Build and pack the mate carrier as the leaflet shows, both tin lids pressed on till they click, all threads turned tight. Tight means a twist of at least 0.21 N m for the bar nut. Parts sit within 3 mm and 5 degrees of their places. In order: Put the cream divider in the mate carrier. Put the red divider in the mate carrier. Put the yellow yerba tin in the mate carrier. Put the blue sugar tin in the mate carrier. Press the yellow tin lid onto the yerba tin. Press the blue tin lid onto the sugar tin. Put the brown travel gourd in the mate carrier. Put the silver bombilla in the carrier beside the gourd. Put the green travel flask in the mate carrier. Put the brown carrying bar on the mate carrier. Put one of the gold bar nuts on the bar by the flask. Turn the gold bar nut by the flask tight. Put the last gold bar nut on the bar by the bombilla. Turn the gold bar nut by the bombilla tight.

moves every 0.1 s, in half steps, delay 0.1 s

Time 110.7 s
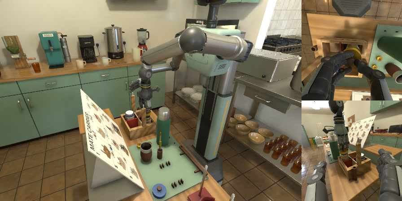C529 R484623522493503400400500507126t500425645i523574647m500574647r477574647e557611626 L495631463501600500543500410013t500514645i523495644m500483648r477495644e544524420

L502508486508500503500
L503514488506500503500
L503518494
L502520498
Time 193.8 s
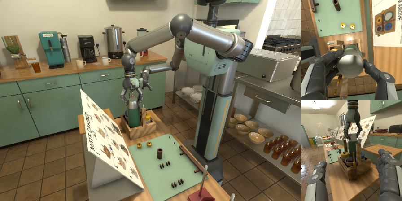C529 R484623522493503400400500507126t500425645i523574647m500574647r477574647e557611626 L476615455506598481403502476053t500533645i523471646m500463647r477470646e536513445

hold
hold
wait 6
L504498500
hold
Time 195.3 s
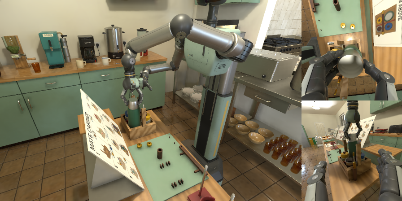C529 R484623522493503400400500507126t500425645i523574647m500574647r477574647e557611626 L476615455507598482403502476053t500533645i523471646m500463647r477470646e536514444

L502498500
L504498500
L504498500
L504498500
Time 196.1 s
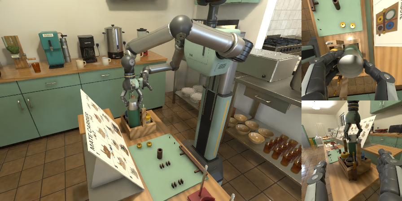C529 R484623522493503400400500507126t500425645i523574647m500574647r477574647e557611626 L475616455507598482403502476053t500533645i523471646m500463647r477470646e536515444

hold
L502498500
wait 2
L504502498t500485496i500506499m500513498r500507498
Lt500495499i500502500m500504500r500503500
L504500500t500501500i500499500m500499500r500499500
hold
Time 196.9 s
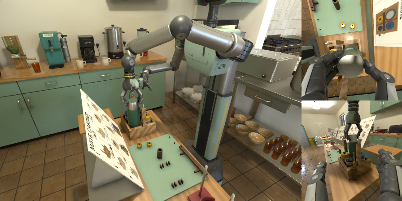C529 R484623522493503400400500507126t500425645i523574647m500574647r477574647e557611626 L475616455507598482403502476054t500534645i523471646m500462647r477470646e536515445

Li500499500m500499500r500499500
Lt500501500i500499500m500499500r500499500
Lt500503500i500497500m500497500r500497500
Lt500507500i500490500m500494500r500491500
Lt500508500i500489500m500494500r500491500
Lt500506500i500492500m500496500
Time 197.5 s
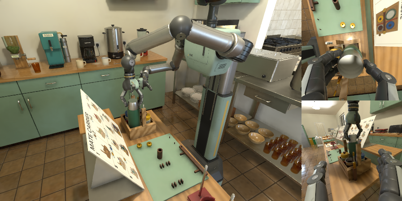C529 R484623522493503400400500507126t500425645i523574647m500574647r477574647e557611626 L475616455507598482403502476064t500539645i523464647m500457647r477463647e536515444

Lt500503500i500497500m500499500
Lm500501500
Lm500502500
Lm500503500
Lm500503500
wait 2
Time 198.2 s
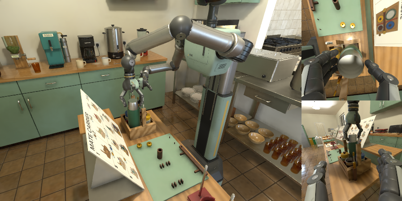C529 R484623522493503400400500507126t500425645i523574647m500574647r477574647e557611626 L475616455507598482403502476067t500543645i523459647m500458647r477459646e536515444

L504482500
L506462497
L513438490502500500500
L528428481502498500500
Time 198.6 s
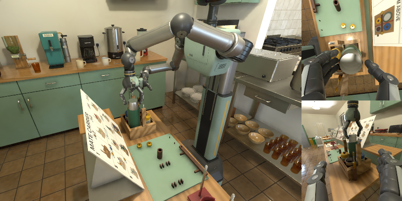C529 R484623522493503400400500507126t500425645i523574647m500574647r477574647e557611626 L476609454507598482403502476067t500543645i523459647m500458647r477459646e538510443

L552456464504496502500e540454445
L573498450506494501500e547474416
L582530441506492501500
L578546443504492502500
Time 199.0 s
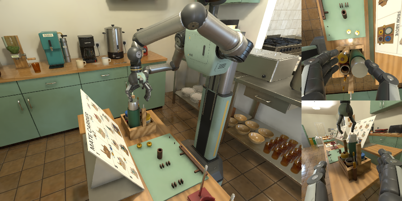C529 R484623522493503400400500507126t500425645i523574647m500574647r477574647e557611626 L490607445506599486404502472067t500543645i523459647m500458647r477459646e548504427

L575552447504494502500
L575554449506494499500
L575552449506494499500
L576554445504494502500e554544422
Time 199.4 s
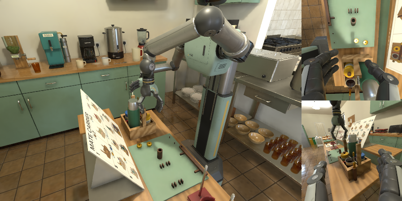C529 R484623522493503400400500507126t500425645i523574647m500574647r477574647e557611626 L505618434506599490405502468067t500543645i523459647m500458647r477459646e558509410

L578554445504494502500e558548423
L576554445506494501500e562552429
L576554445506492501500e569556432
L577554447504492502500e574552439
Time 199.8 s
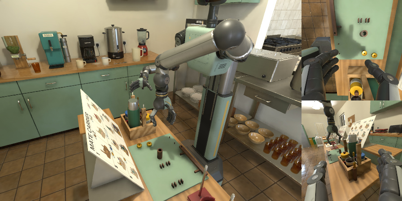C529 R484623522493503400400500507126t500425645i523574647m500574647r477574647e557611626 L521630422505600494407503463067t500543645i523459647m500458647r477459646e572520394

L575552447504494502500e577556447
L575554447504494502500e583560450
L575552447504494502500e588564458
L573552450504494502500e591564466
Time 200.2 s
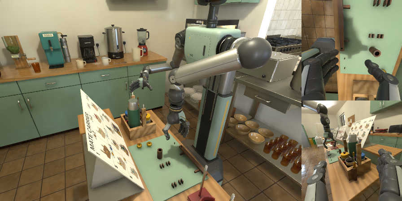C529 R484623522493503400400500507126t500425645i523574647m500574647r477574647e557611626 L537642410504600498409503459067t500543645i523459647m500458647r477459646e591533383

L571550452504494502500e584552477
L563544455504494502500e573538486
L547534467502496502500
L532522478502496502500
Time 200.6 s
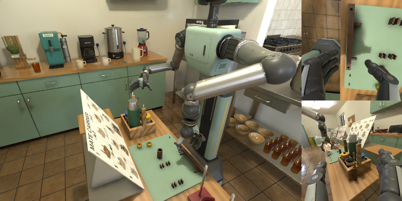C529 R484623522493503400400500507126t500425645i523574647m500574647r477574647e557611626 L551652401504600501411504455067t500543645i523459647m500458647r477459646e607542379

L515508490
L506502497
hold
hold
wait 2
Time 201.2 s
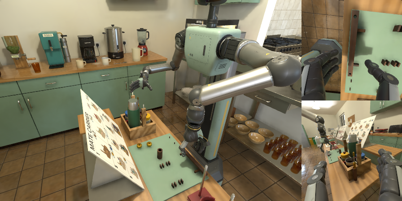C529 R484623522493503400400500507126t500425645i523574647m500574647r477574647e557611626 L552653400503600502411503454067t500543645i523459647m500458647r477459646e610542379

hold
L500498502
hold
L500498502
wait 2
Lt500498500i500502500m500502500r500502500
Lt500495500i500505500m500505500r500505500
Lt500491500i500509500m500508500r500509500
Lt500489500i500511500m500510500r500511500
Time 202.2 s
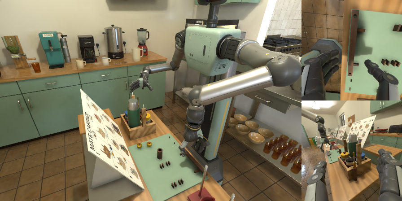C529 R484623522493503400400500507126t500425645i523574647m500574647r477574647e557611626 L552653400503600502411503454061t500540645i523462647m500461647r477462646e609542379

Lt500488500i500511500m500511500r500511500
Lt500488500i500511500m500512500r500511500
Lt500497500i500502500m500502500r500502500
Lt500487496i500507498m500507498r500507498
